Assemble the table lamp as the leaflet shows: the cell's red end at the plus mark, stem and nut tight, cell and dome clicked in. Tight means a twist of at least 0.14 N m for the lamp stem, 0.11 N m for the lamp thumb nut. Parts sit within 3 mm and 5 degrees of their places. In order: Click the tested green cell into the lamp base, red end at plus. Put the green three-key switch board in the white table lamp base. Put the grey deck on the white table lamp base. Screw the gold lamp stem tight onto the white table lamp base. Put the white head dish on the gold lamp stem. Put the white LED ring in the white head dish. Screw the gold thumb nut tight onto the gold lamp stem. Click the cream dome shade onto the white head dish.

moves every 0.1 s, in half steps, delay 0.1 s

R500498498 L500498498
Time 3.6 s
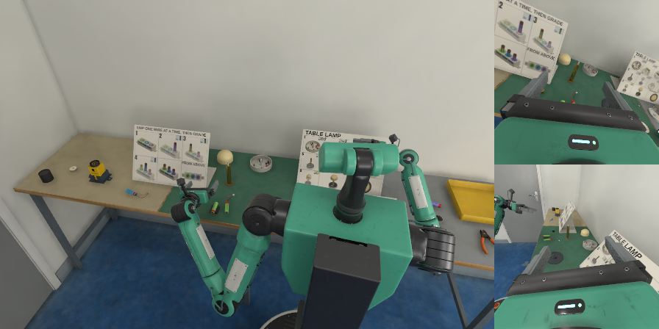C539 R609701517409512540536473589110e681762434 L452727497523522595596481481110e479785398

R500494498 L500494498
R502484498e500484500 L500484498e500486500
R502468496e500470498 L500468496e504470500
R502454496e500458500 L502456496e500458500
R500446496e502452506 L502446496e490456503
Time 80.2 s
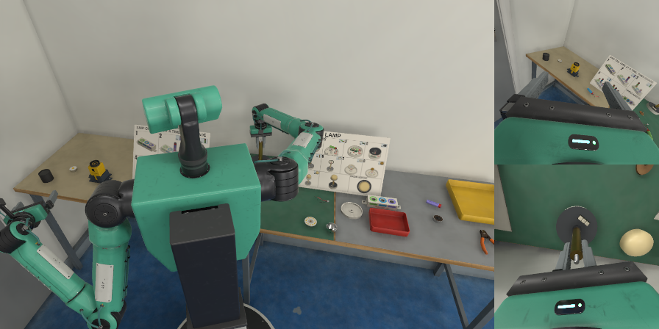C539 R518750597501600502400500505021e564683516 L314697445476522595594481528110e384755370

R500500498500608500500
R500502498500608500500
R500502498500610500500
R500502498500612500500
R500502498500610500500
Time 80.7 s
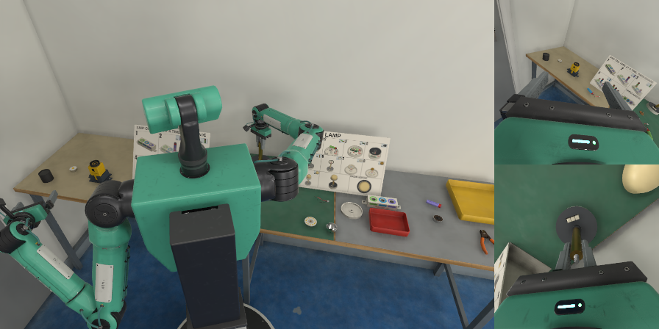C539 R518750597501600502450498587021e564684516 L314697445476522595594481528110e384755370

R500502498500610500500
R500502498500610500500
R500502498500610500500
R500502498500610500500
R500502498500610500500
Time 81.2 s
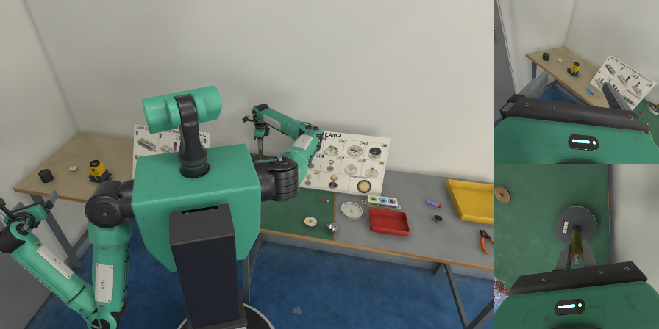C539 R518750597500600502547498588021e564686516 L314697445476522595594481528110e384755370

R500502498500610500500
R500502498500610500500
R500502498500610500500
R500502498500610500500
R500502498500610500500
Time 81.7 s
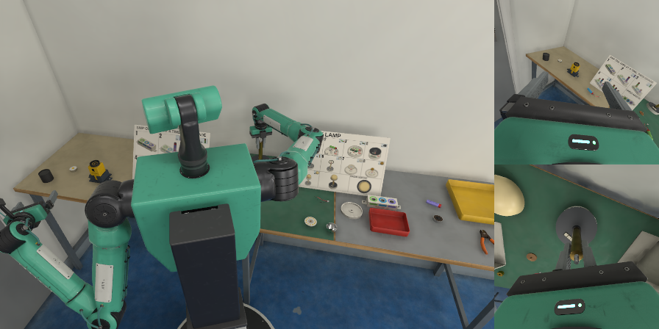C539 R518751597500600502600500506021e564688515 L314697445476522595594481528110e384755370

R502502498500610500500
R502502498500610500500
R502502498500610500500
R502502498500610500500
R502502498500610500500
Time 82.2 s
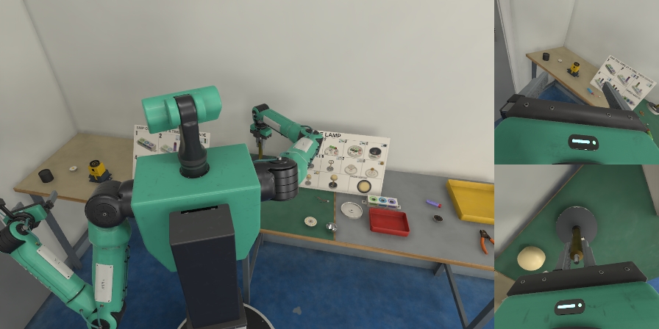C539 R518751597500600502558502419021e564690515 L314697445476522595594481528110e384755370

R502502498500610500500
R502502498500610500500
R502502498500610500500
R502502498500610500500
R502502498500604500500e490520497
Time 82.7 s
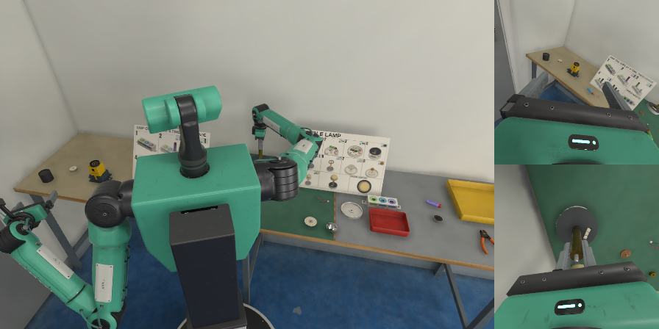C539 R518751597500600502462502408021e563693514 L314697445476522595594481528110e384755370

R502502498500566500500
hold
hold
hold
R502500498500500500514
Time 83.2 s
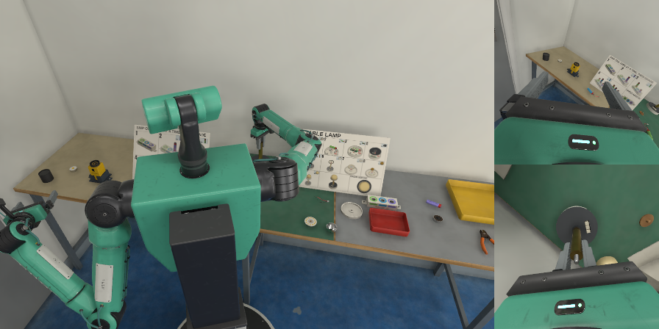C539 R518751597501600502429502430021e562695514 L314697445476522595594481528110e384755370

R502500498500492500511
R502498498500454500500
R500496496500414500500
R500496498500394500500
R500498498500390500500
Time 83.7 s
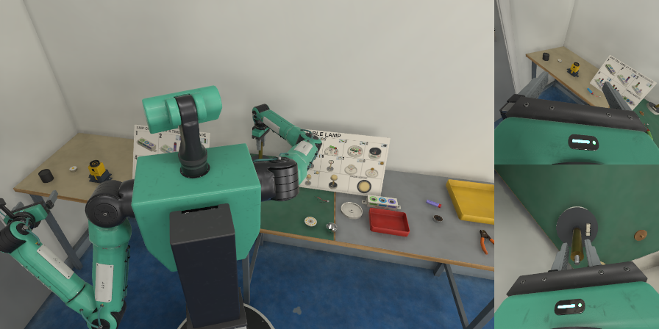C539 R518751597501600502464502407032e563693514 L314697445476522595594481528110e384755370

R500498498502390500500
R500498498502390500500
R502496498500390500500
R500498498500390500500
R500498498500390500500
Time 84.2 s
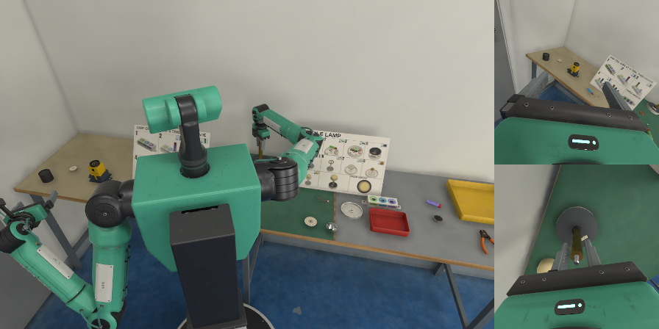C539 R518751597501600503552502414032e563691514 L314697445476522595594481528110e384755370

R500498498500390500500
R500496498500390500500
R500498498500390500500
R500498498500390500500
R500498498500390500500
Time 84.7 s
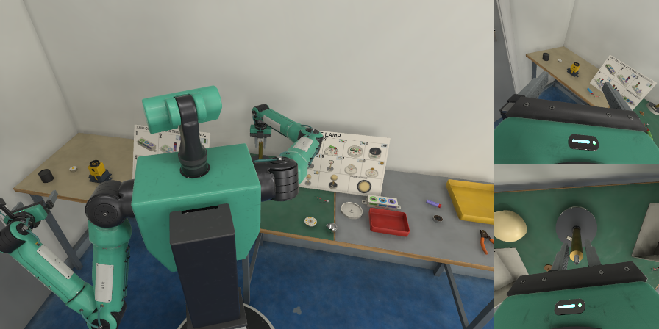C539 R518751597500600502600499509032e564688515 L314697445476522595594481528110e384755370

R500498498500390500500
R500498498500390500500
R500498498500390500500
R500498498500390500500
R502498496500390500500
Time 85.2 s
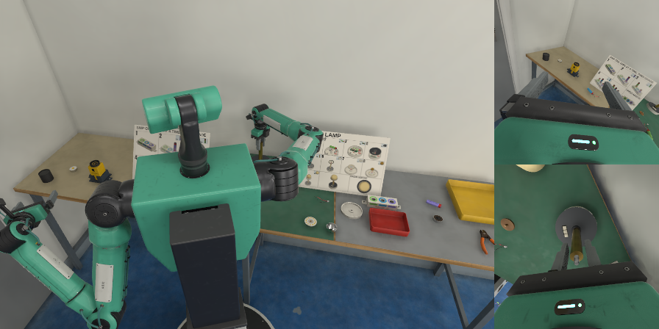C539 R518751597501600502546498589032e564686516 L314697445476522595594481528110e384755370

R502498496500390500500
R500496498500390500500
R500498498500390500500
R500498498498390500500
R500498498498390500500
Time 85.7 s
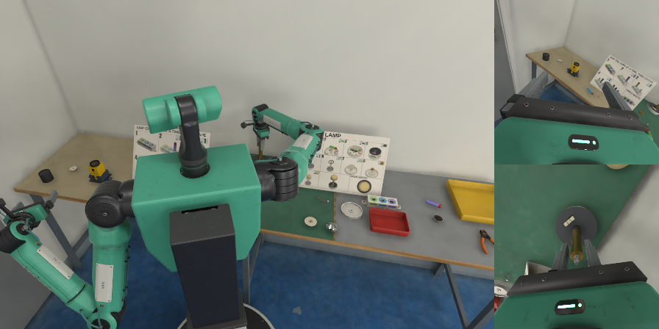C539 R518751597501600503448498586032e564685516 L314697445476522595594481528110e384755370

R500498498500390500500
R500498498500390500500
R502498498500390500500
R500498498500396500500
R500498498500434500500
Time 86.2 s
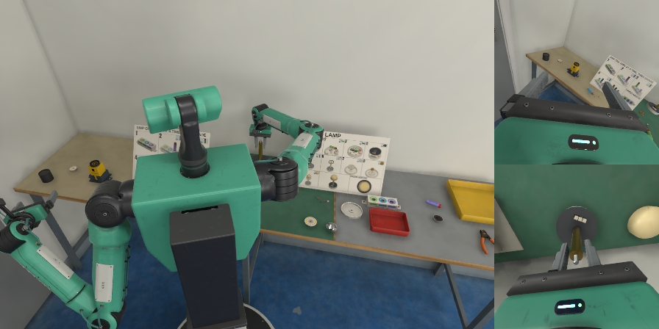C539 R518751597501600502400501502032e565683516 L314697445476522595594481528110e384755370

R500496498500476500500
hold
R502498498500500500468
hold
R500498498
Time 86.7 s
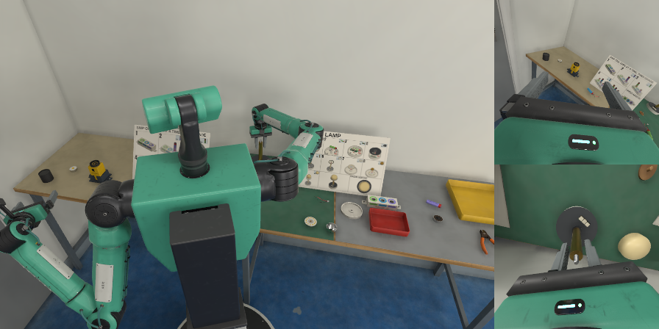C539 R518751597501600502402501482021e565683516 L314697445476522595594481528110e384755370

hold
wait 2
R500498498500544500500
R500500498500588500500
R500500498500604500500
R500500498500604500500
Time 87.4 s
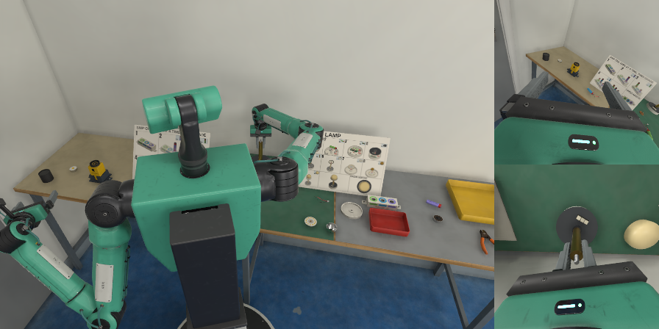C539 R518751597501600502403500523021e564684516 L314697445476522595594481528110e384755370

R500500498500604500500
R500502498500606500500
R500502498500606500500
R500502498500604500500
R500502498500604500500
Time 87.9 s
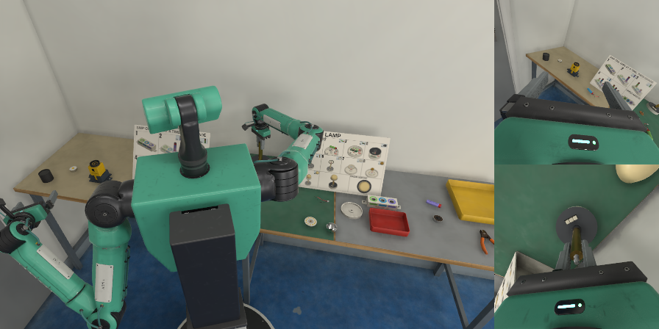C539 R518751597501600502455498589021e564685516 L314697445476522595594481528110e384755370

R500504498500606500500
R500504498500604500500
R500504498500604500500
R500506498500606500500
R500506498500606500500
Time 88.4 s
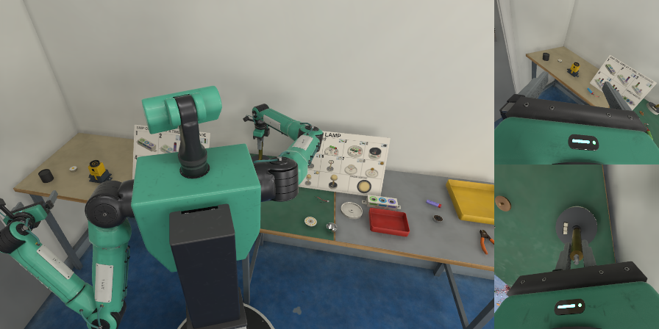C539 R518751597500600502547498588021e564686516 L314697445476522595594481528110e384755370

R500506498500606500500
R500506498500606500500
R500508498500604500500
R500508498500604500500
R502508498500604500500
